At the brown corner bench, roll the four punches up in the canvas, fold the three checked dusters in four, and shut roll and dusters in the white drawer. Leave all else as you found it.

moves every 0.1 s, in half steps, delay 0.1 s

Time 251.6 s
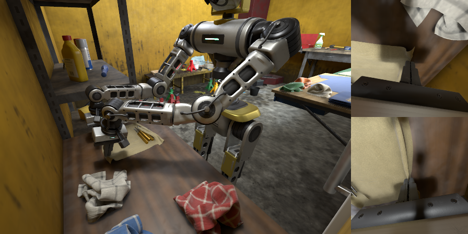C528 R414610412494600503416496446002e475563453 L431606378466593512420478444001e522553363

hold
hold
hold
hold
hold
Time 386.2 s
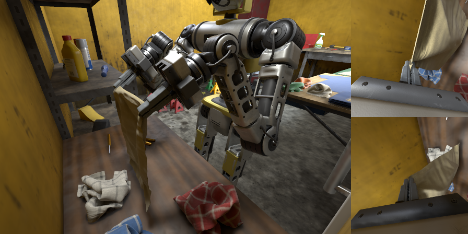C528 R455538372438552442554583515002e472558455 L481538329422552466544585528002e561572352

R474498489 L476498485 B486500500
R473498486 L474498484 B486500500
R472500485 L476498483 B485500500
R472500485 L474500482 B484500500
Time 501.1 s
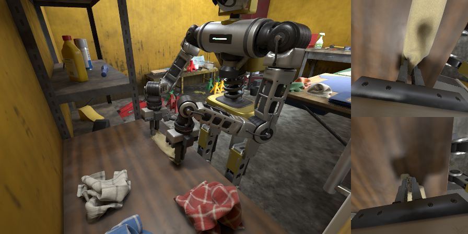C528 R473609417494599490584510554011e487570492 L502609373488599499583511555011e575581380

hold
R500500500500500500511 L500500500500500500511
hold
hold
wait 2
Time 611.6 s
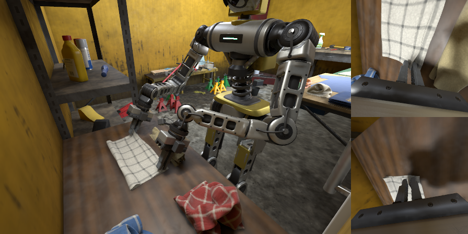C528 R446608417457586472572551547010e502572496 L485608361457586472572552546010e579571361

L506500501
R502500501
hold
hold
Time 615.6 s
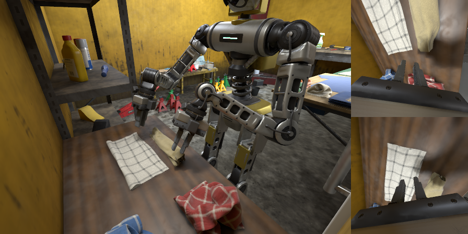C528 R460591406473593475540535585023e491564487 L501591363458586473590543498024e587576370

R524496461513468498500 L516496508486528489500
R525498459512468500500e497490456 L514498511486530489500
R526502457512468503503 L514500511487530490500
R527502456511468505500 L514500511487530490500
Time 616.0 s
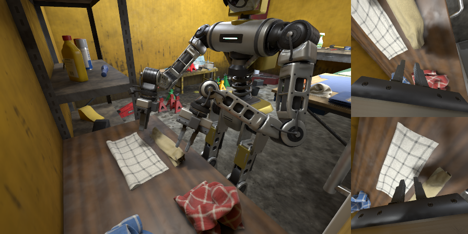C528 R466591397479595478517526595023e489561477 L504591365459587473590534473024e589575365

R527502456511468505500 L512502515487530490500
R528504454510468504500 L511502516487530490500
R529506449510468504500 L511504516488530488500
R531508446511468505500 L511506516488528488500
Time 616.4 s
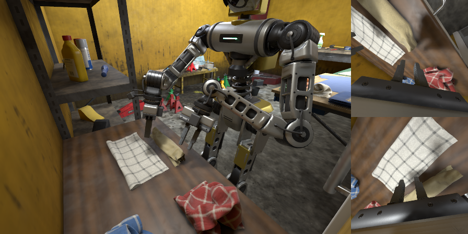C528 R472591386481596481492517598026e489557468 L507591368459587474583524450024e591573361

R533510445511468505500 L508506517487528490500
R533512445510466504500 L507508519487530490500
R532514444510466504500 L507510523488530488500
R533516443510468504500 L506512525488530488500
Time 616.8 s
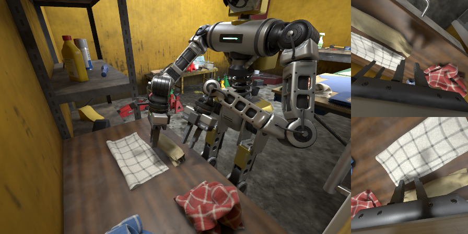C528 R480594373482597485464507593026e493551452 L509593373461589475569510429024e591571358

R534516444510470504500 L505512522489530491503
R529514452510474504500 L503512518491524492500e496492488
R521512466506482501500 L502510515494516494500
R510508483502490501500 L500506507497508498500
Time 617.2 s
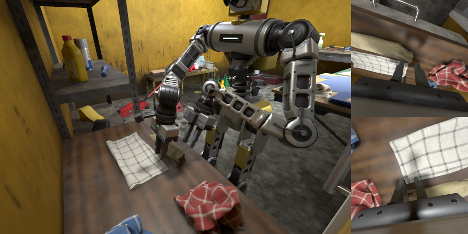C528 R485597363482598489448500585026e498546442 L510595377462589475556501417027e590570356

R503502495 L501502503
hold
hold
B502500500
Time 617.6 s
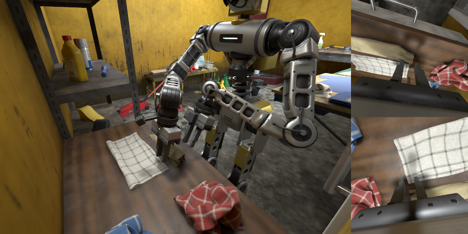C528 R486598362482598489445500584026e500545440 L510596378462589475555500416027e589570356

B510500500
B525500500
B539500500
B548500500
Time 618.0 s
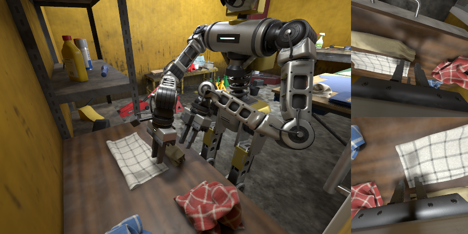C528 R478598357482598488446500584026e491545435 L502595373461589475555500416027e581570351

B548500501
B539500501
B524500500
hold
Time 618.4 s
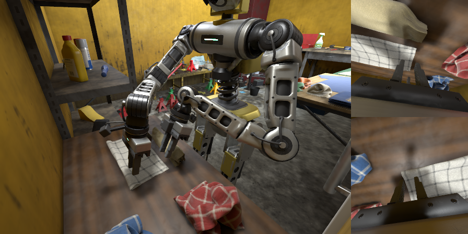C528 R464598348482598489445500584026e479545427 L487596364462589475555500416027e569570343

hold
hold
hold
hold
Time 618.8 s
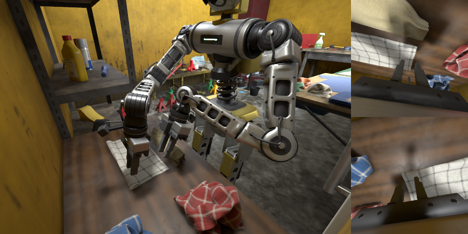C528 R464598348482598489445500584026e477545426 L487596364462589475555500416027e567570342

hold
hold
R498508499 L496510500
R497516498501500498500 L489522498
R497524498502500497500 L485530498499500502500
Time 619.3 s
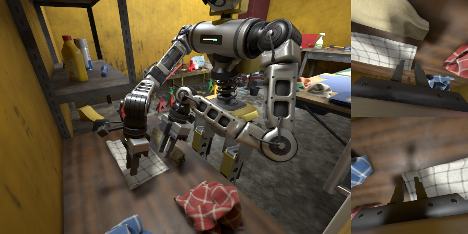C528 R463599348482598489446500584026e478545426 L487597364462589475555500416027e567570342

R497528498502500497500 L485534498
R497530498502500497500 L489534498
R497528501 L496532500
R500524500 L497526501
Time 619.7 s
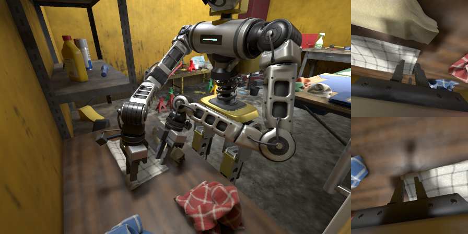C528 R463605347485598490446500584026e479545424 L484603363461589475555500416027e567571344

R500520500 L499522502
R500516500 L500516500
R500510500 L500508500
R500504500 L501504498
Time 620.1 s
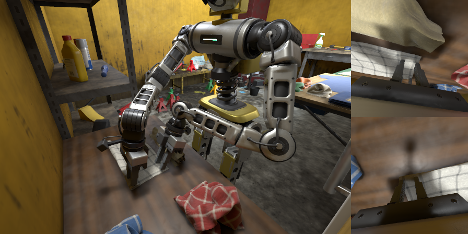C528 R463609347485598490446500584026e481545423 L484609364461589475555500416027e568572345

R500502500
hold
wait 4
R503500499 L502500501
hold
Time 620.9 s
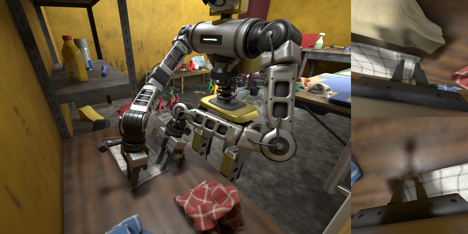C528 R463610347485598490446500584026e481545423 L484609363461589475555500416027e569572344

R502500501501500498500
hold
hold
hold
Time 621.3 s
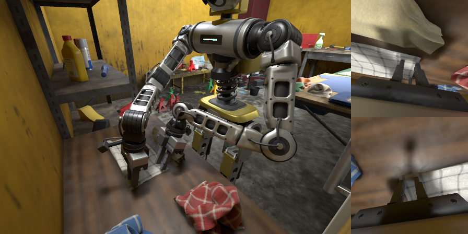C528 R463610347486599491446500584026e481545423 L484609364461589475555500416027e569572345

R498502499 L498502499
R498504499 L498504499
L498506499
R500504500 L498506499
L497504501
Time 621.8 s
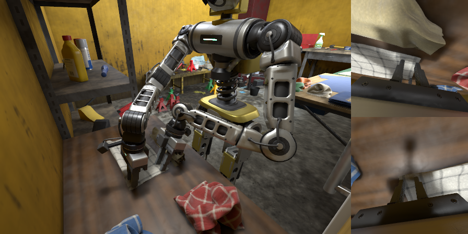C528 R463610347486599491446500584026e482545423 L484610363461589475555500416027e569572345

R500504500 L498504499499500502497
R498504499 L498504499500500500509
R498506499500500500496 L498504499500500500496
R497506501 L497506501
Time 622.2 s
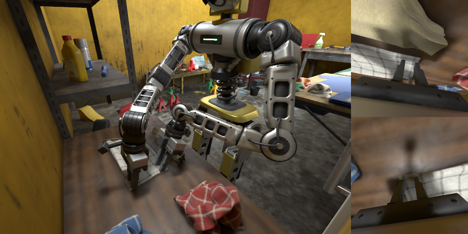C528 R463611347486599491445500584026e482545422 L483610363461588474555500416026e569572345

R497506505500500500492 L498506503500500500492
R496506507 L497506505
R496506507500500500495 L497506505501502498495
R494508506 L497506505
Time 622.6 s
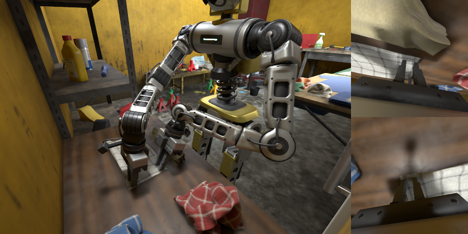C528 R463611347486598490445501584018e482546423 L483610363460588474555500416019e568572345

R494508506502502501496 L499506506501500498495
R493508507
R495508509502500501497 L498508503501500498497
R495508509 L497508505
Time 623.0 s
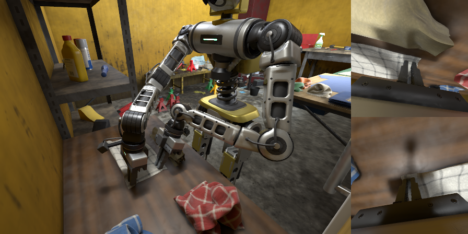C528 R462611348485598490446501584003e481546424 L482610364460588474555500416002e567572346

R495508509503500499495 L497506505501500498495
R495508509 L499506506
L498508503
hold
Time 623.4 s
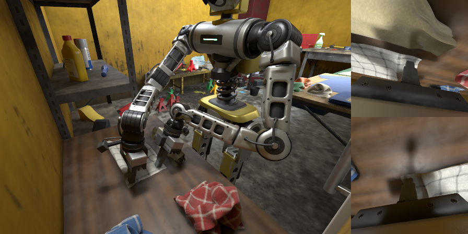C528 R462611349485598490445500584000e480546425 L482610365461588474555500416000e567573346

hold
L501506503
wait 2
R497500505500502500510 L502498504500502500510
R496492507500502500515 L504490505500502500515
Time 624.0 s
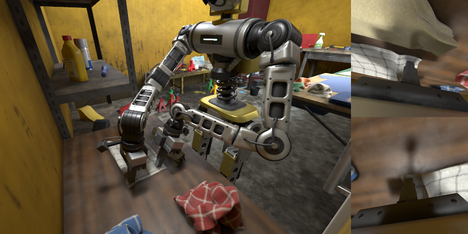C528 R461611349485598490445500584000e480547425 L482610365461588474555500416000e567573346

R497486505 L502484504
R497484505500500500531 L501484505501500498531
R495490509 L496490510
R493498512 L494496510500500500500
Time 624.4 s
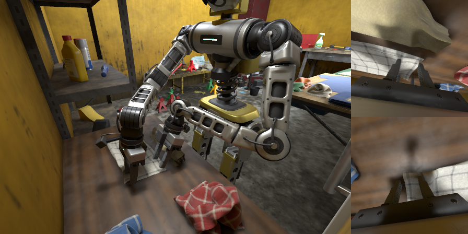C528 R461608350485598490446500584046e478547427 L482607366461589475554500416046e566573346

R494502510 L496500507
R498500503
hold
hold
hold
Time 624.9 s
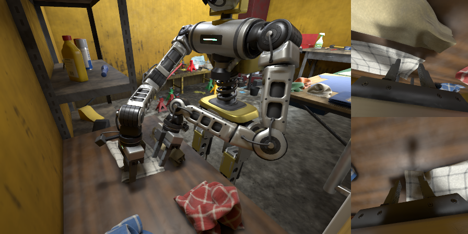C528 R460608352485598490446500584046e477548429 L482607368461588475554500416046e565573347

R500502500502500501500 L501498494
L505496489502500501497
R500502500502500501500 L505496484
L507496481502500501496
R500504500502500501500 L507498481
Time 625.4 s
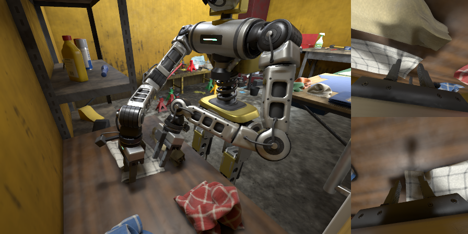C528 R460608352485598491446499584046e477548428 L482606365460588475554501416043e566572346

L505504484
R500506500 L502510489
R500506500 L502514492500500500497
R500506500 L503514495
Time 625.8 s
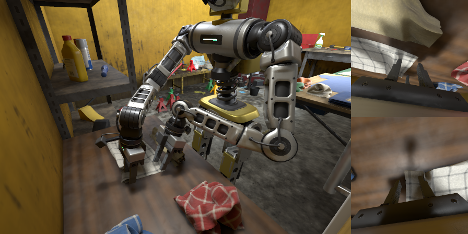C528 R460609352484598492446498584046e478548427 L483607362460588476554501416038e569571344

R500504500 L502510497
hold
hold
hold
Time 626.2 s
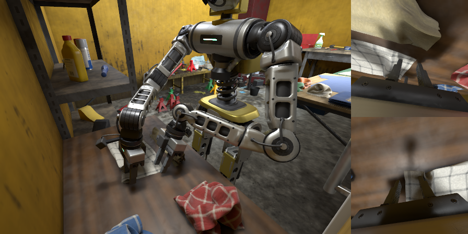C528 R460610352484598492446498584046e478548427 L484609361460588476554501416038e570571344

hold
R498502499 L500502500
R498504499 L498504499
R500504500 L498506499
R500504500 L496506500
hold
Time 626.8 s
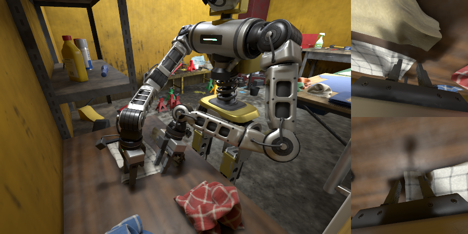C528 R459610352484598492446498584046e478548427 L484610361460588476554501416038e570571344

R500502500 L498504499
R500504500 L498506499
L499506497500500500500
R499504497501498498495 L499506497500500500496
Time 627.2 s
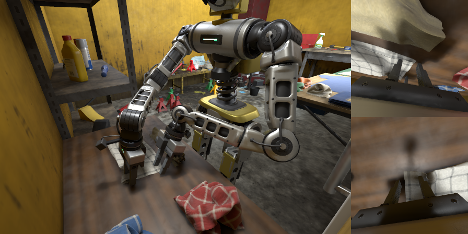C528 R459611352484598492446498584046e478548427 L483610361459588476554502416038e570571344

R499506497
R502506497500500500495 L502506497499500497496
R502504497 L502508497
R503506495500500500495 L500508496500500500496
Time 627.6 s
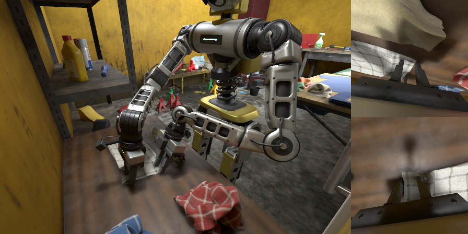C528 R459611351484598493445497584036e479547426 L483610361459588476554502416030e570571344

hold
R502506497498500499494 L503508495499498497495
R503506495
R503506495498502499495 L502508497499500497495
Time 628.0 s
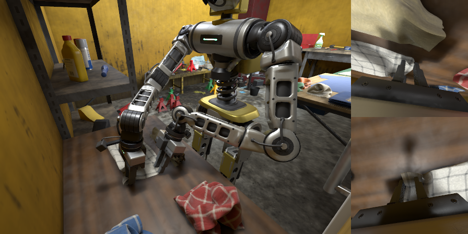C528 R460611351484598493445497584026e480547425 L483610361459588476554503416022e570571344

R503508495
R503506495499500497494 L503508495499500497496
R503506495
R503508495498500499495 L503510495498500499496
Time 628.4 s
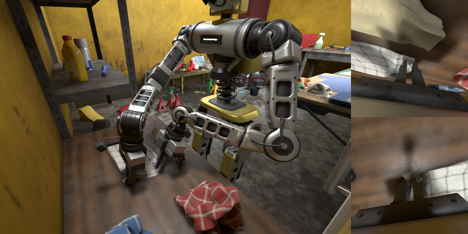C528 R460611350484599493445497584016e480546425 L483610361459588477554503416014e570571344

R503506495
R502506497500500500495 L502510497499500497497
R502506497 L503508495
R503506495498500499495
